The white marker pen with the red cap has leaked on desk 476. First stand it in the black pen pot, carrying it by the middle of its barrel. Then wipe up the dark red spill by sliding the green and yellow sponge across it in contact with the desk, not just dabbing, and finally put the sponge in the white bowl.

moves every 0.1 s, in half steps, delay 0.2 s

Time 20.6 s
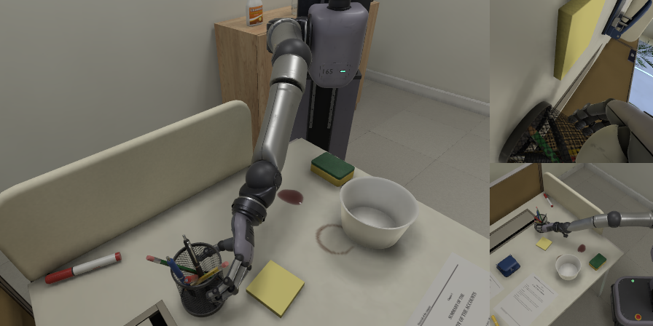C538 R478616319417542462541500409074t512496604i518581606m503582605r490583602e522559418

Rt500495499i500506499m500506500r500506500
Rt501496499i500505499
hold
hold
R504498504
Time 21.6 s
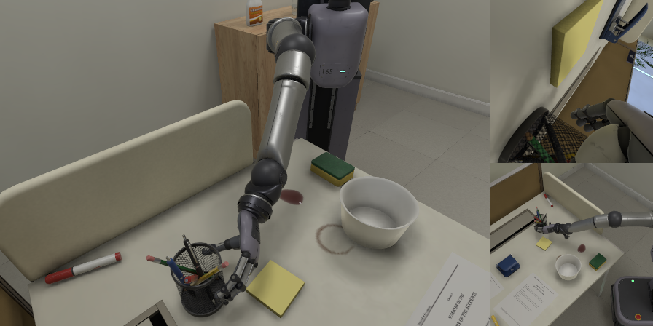C538 R483616321418542462542500409081t512490603i518588605m503589605r490590602e526554419

R574486557498506494500e521430521
R545480573493514488500e492420525
R510474588491520481500e476416528
R479468596486526475500e462414533
R458468593486528473500e460424533
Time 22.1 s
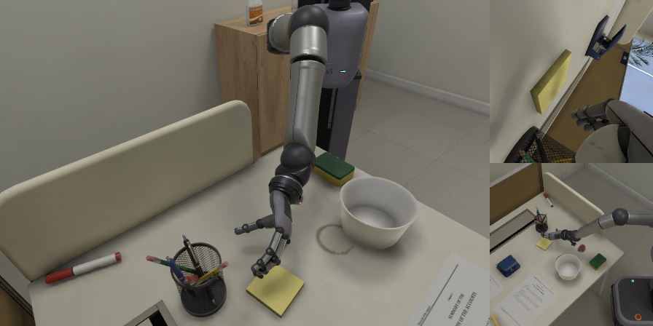C538 R495613333418545466536495407081t512490603i518588604m503589605r490590602e529540423

R455472581486526477500
R460480563489522481500
R475488540
hold
R497496508
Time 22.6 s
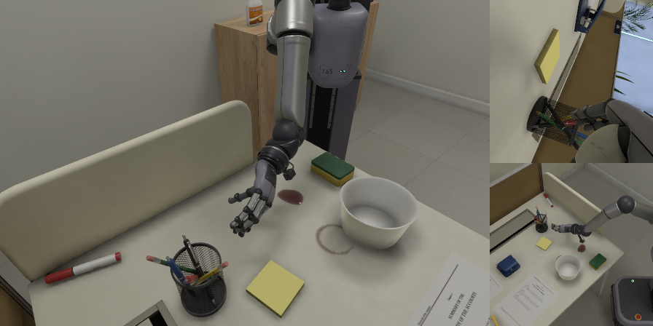C538 R488609348421555474520483404081t512490603i518588604m503589605r490590602e523528428

hold
hold
hold
R498498500
R490502499500504496500
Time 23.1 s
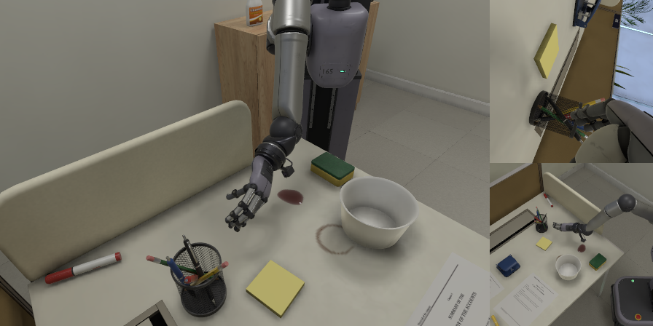C538 R487608349421555475518482403081t512490603i518588604m503589605r490590602e522527429

R472506498497508488500e498508496
R448514496494516478500e499516490
R423516493492522470500e501524486
R403514491487530463500e501532482
R387510490483536457500e499538480
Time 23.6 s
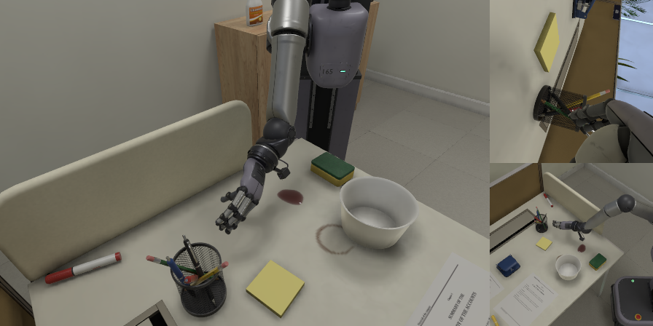C538 R481610349425562479510479403081t513490603i518588604m503589605r490590602e522530427

R377498488481542451500e500544478
R377484488476544449500e500548478
R383468488474548448500e502552478
R399452487472550450500
R419438484473552452500e507554481
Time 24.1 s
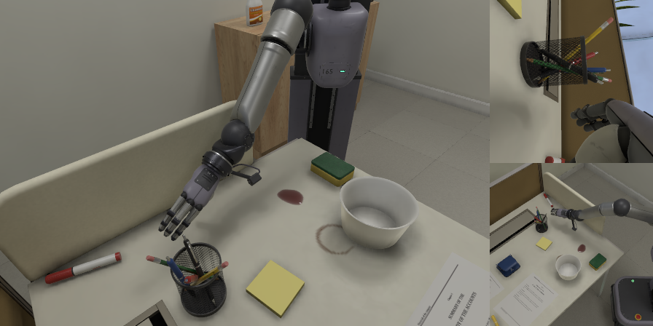C538 R457611347444582488475469408081t513490603i518588604m503589605r490590602e522538423

R444432478473552456500e507554483
R472430476475552462500e509554483
R494434474478550467500e509550487
R514440475482548473500e509548489
R527450478485544479500e509544491
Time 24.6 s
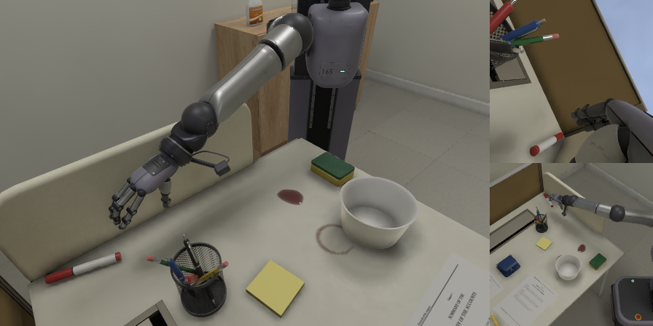C538 R446599342467594488436468430081t513490603i518588604m503589605r490590602e523549420

R535462482487538483500e510536493
R537472485489532489500e508526495
R533480490491524493500e508518497
R524488494496516496500e504516498
R514494499498510498500
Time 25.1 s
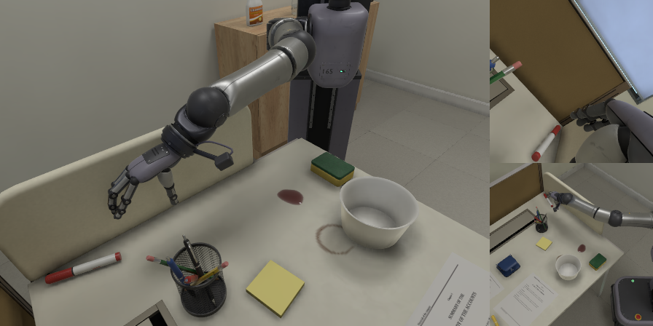C538 R452592338475596487417472452081t513490603i518588604m503589605r490590602e524555419

hold
R504496502
hold
hold
Rt502501500i500502499
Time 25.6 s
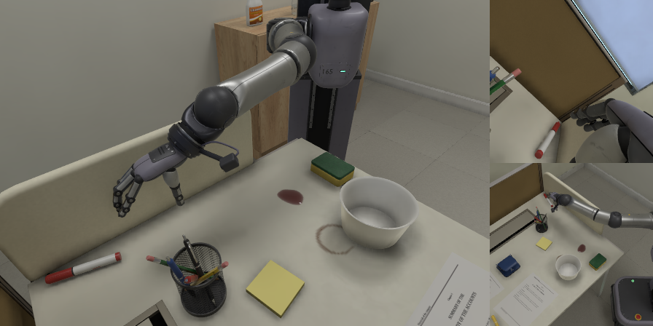C538 R454592338475596487415472456081t513490603i518588604m503589605r490590602e525557418

Rt523515502i500505498m500505500r500501500
Rt545540494i502520489m500514497r499509497
Rt548564478i503526483m500526492r497521490
Rt522575462i504524482m501531484r496524485
Rt493562465i503515487m501521487r497517488
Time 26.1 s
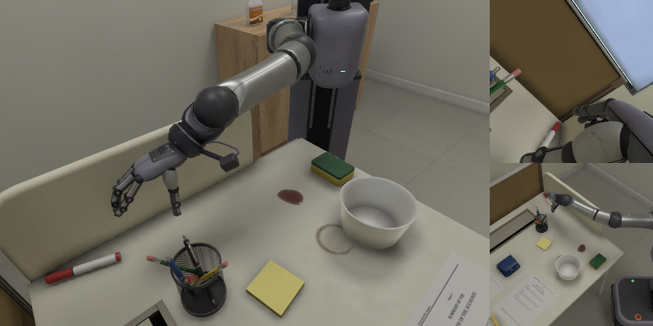C538 R454592338475596487415472456068t557524599i519604597m503604603r489600599e525557418

Ri502508492m500509493r498509493
Rt486516491m500506494r499507493
Rt491506498i500502497
R502500502t495503499i500502497r500503496
R502508502e498508500
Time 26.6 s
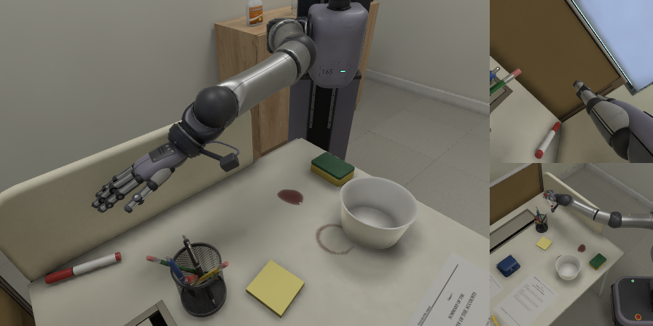C538 R454592338475596487415472456025t550586563i522618584m504627587r485620584e525557418

R502522502e498522500
R502538502t501500500e498540500
R502552500e500556500
R502566500e500564498
R502562502t499500500e502560498
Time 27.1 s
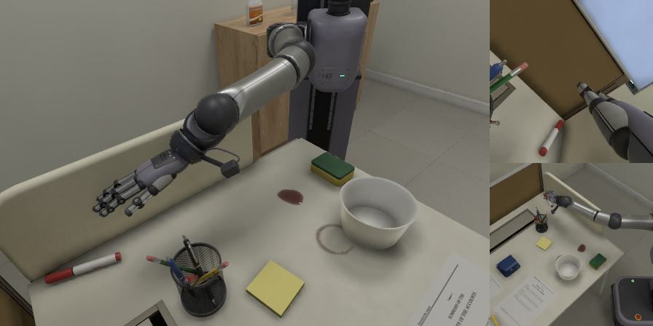C538 R454597338475596487415472456025t548587563i522620582m504628586r485621582e524562418

R502554502t499501500e502554500
R502550502e500550500
R502546502e500550500
R502548502t499500500e500550500
R500548502e500552500
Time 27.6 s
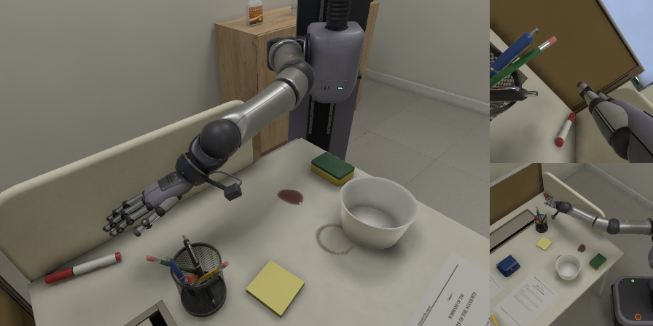C538 R454609338475596487415472456025t547587563i522620582m504628586r485621582e525573418

R502546502e500548500
R502546502e500548500
R502546502e500548500
R500546502e500550502
R502546502e500552500
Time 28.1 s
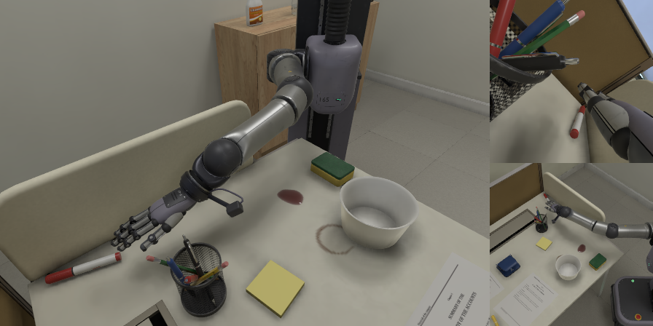C538 R454619338475596487415472456025t546587563i522620582m504628586r485621582e525583418

R502540502e498550500
R502526502e498534500
Re498522498
hold
hold
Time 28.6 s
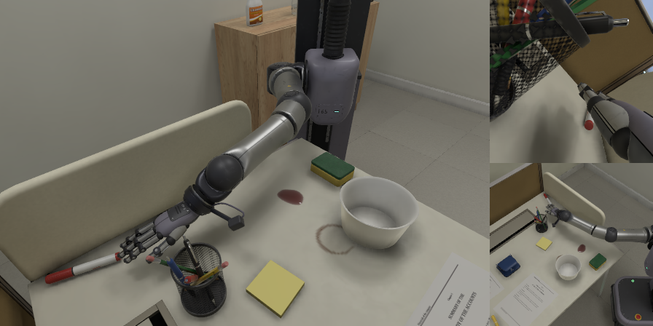C538 R454626338475596488415472456025t546587563i522620582m504628586r485621582e525591418

hold
hold
hold
R484504505496498502500
R468510508492498505500
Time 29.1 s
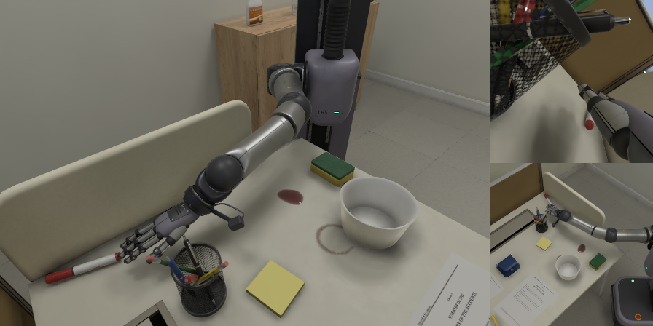C538 R454627338475596488415472456025t546587563i522620582m504628586r485621582e524592418

R453514509488496507500
R449516510488496507500
R453516509488496507500
R459518509490498507500
R472518506
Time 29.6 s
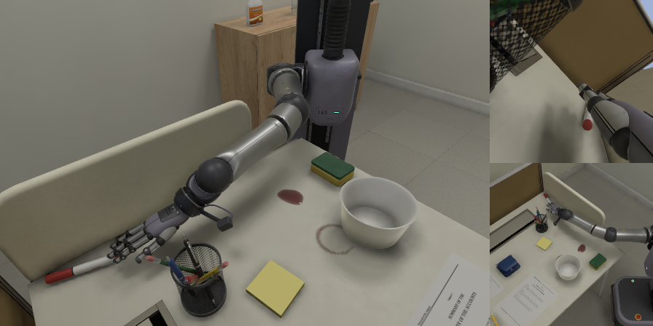C538 R446629339472594481417467456025t546587563i522620582m504628586r485621582e522593418

R484520505
R494520504498500502500
R500518502
R502514502
hold
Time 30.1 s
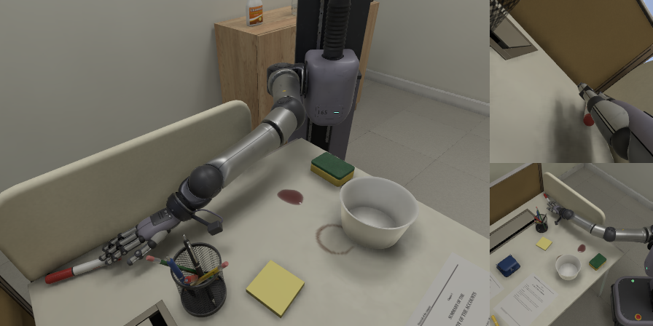C538 R442634340470593478418463457025t546587563i522620582m504628586r485621582e521595418

hold
hold
hold
R502498502
R502502502
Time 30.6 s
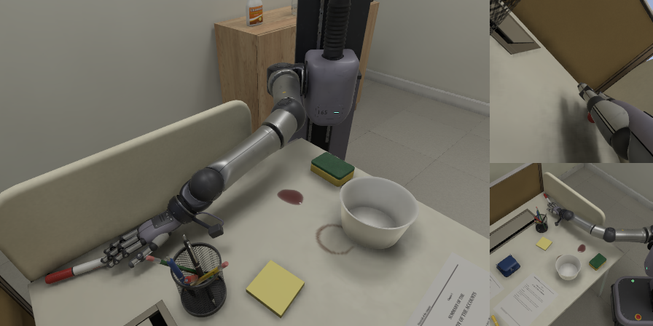C538 R442635340470593478418463457025t546587563i522620582m504628586r485621582e521596418

R502506502
R502510502
hold
hold
R500502502
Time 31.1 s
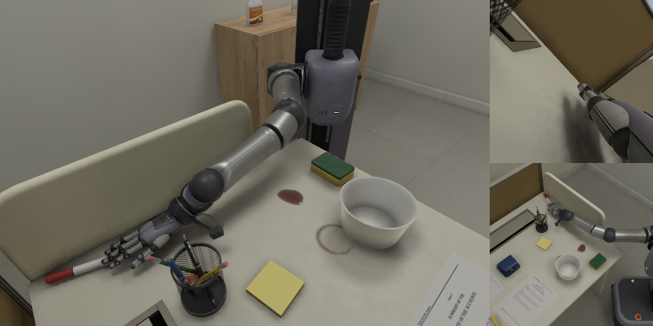C538 R442636340470593478418463457025t546587563i522620582m504630585r485622581e521596418

hold
Rr500499501
Rm499498502
R502500502r500499502
R510500503m499498503
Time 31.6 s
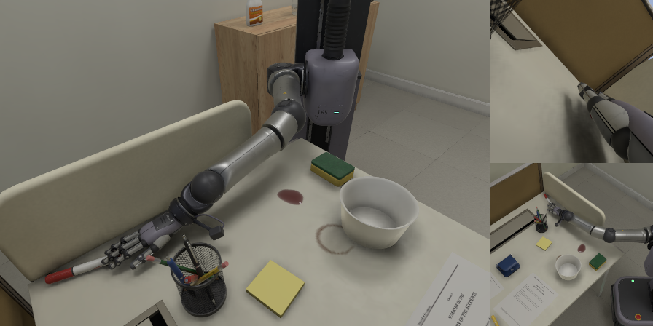C538 R442636340470593478418463457025t546587563i522620582m504630584r485622581e521597418

R519500507
R527500510m498497504r501500500
R531500512m498496504r501499501
R533500512m498495505
R533500512m498497503r501500500
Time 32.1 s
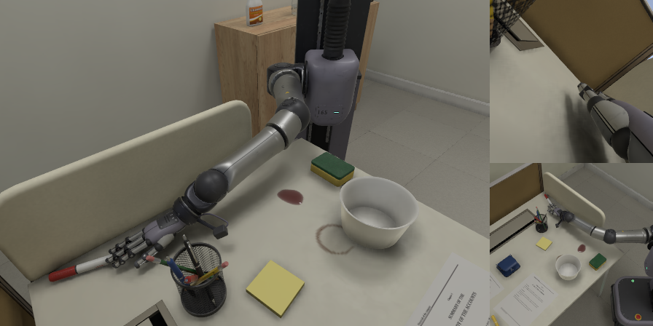C538 R445637341470593478418463457025t546587563i522620582m504630585r484623581e525595418

R533500512r501499501
R531500512
R531498512r502498502
R529500512r502497504
R523500510r502496504
